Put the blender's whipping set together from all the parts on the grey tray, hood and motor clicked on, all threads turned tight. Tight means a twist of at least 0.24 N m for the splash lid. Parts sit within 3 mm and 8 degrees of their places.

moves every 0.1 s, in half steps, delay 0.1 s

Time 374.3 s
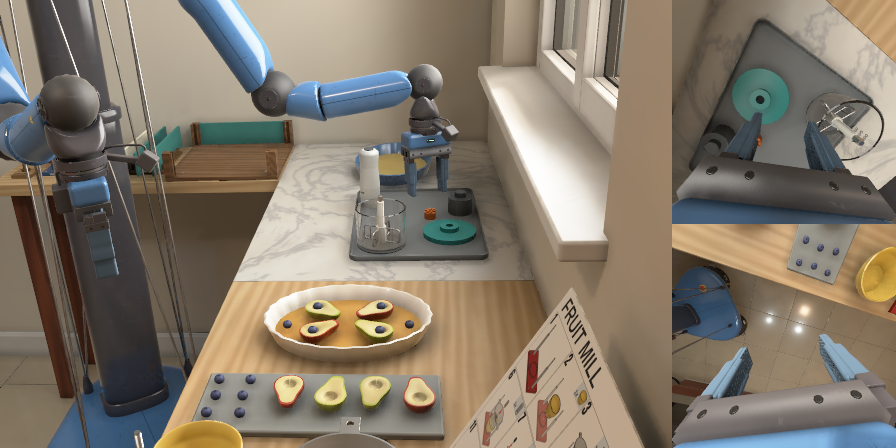C523 R407611482502600499539498408094e356576541 L543643612501600494403499475060e466581628

L543540503507518500500
L523532502503512498500
L508518502
hold
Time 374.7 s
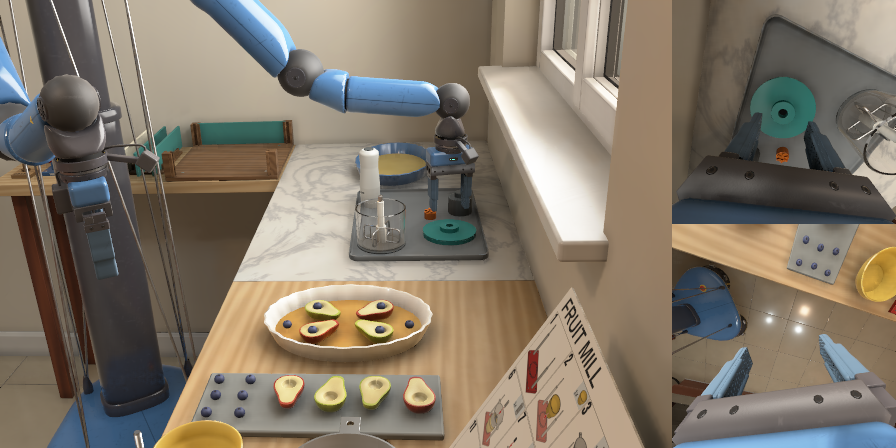C523 R407611482502600499539498408094e356576541 L551651613500600499401500487060e474574626

hold
hold
hold
L499520498
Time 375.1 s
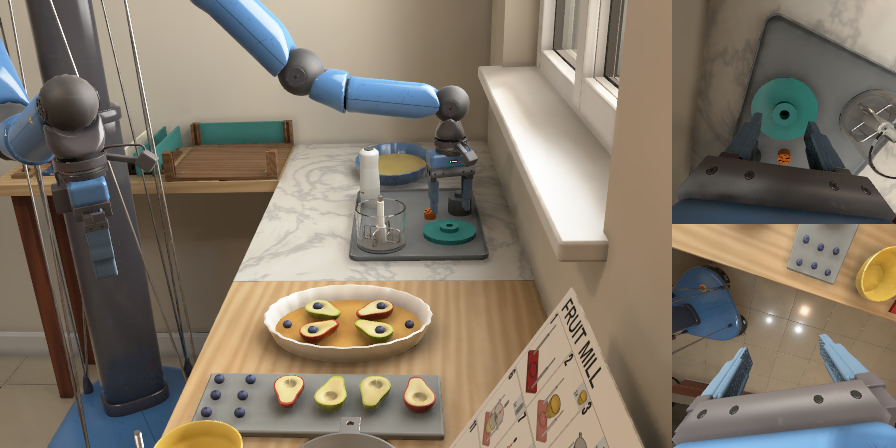C523 R407611482502600499539498408094e356576541 L551651613500600499401500487060e474574626

L496538498501498502500
L497542499
L500536500502500499492
L500528500
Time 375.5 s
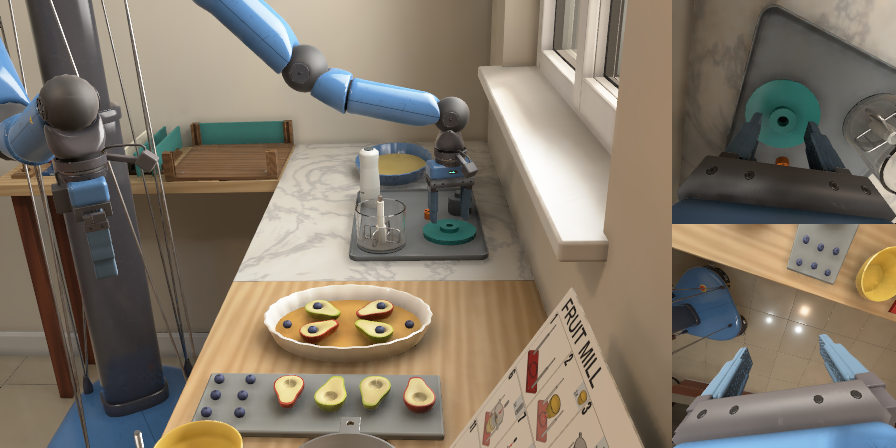C523 R407611482502600499539498408094e356576541 L550658613499600500401499486060e477571625

L500518500
L500510500
hold
hold
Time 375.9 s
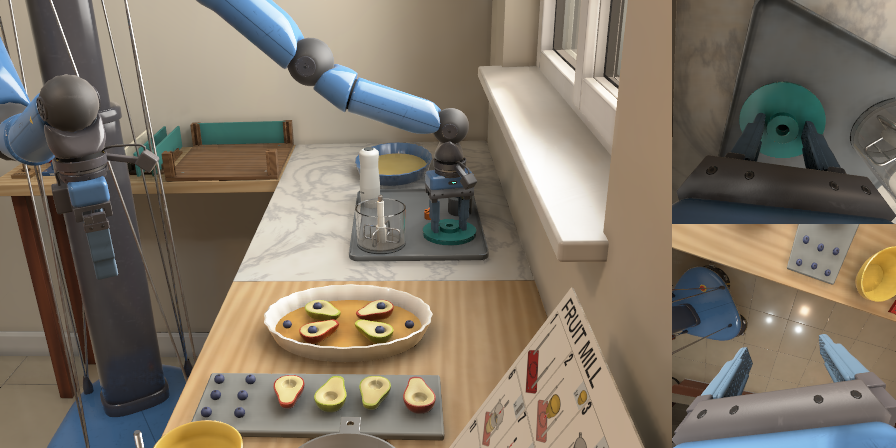C523 R407611482502600499539498408094e356576541 L550662613500600501401500487052e479569625

L498498501500500500460
L498500501500500500460
L500500500500500500460
hold
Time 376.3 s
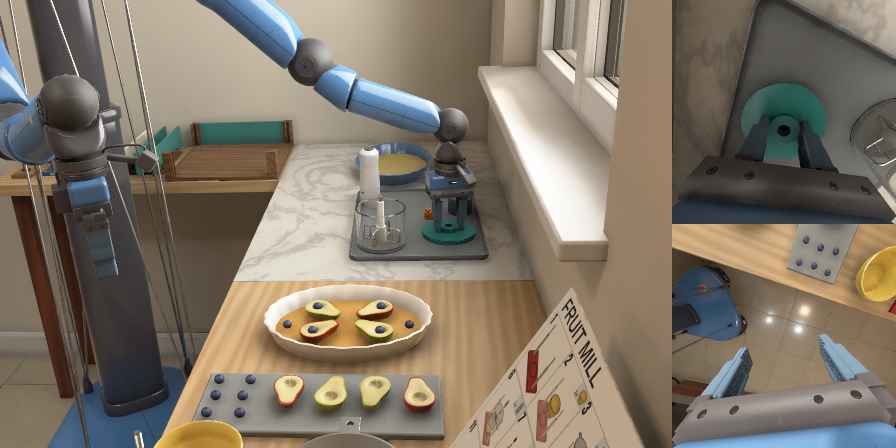C523 R407611482502600499539498408094e356576541 L550662613500600501401500487041e479569625

hold
hold
L500476500500506500500
L498452501500516500500
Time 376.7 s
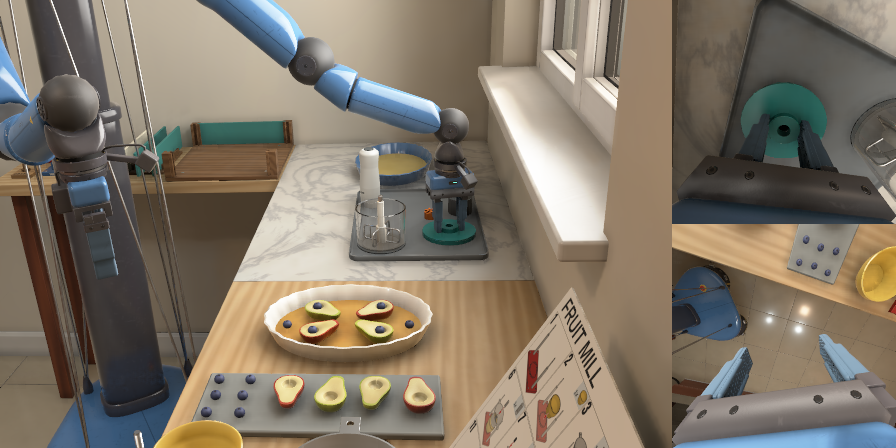C523 R407611482502600499539498408094e356576541 L550660612500600501401500488041e478570625

L493436500500526500500
L487430499500532500500
L479430497500534500500
L471434496501534502500
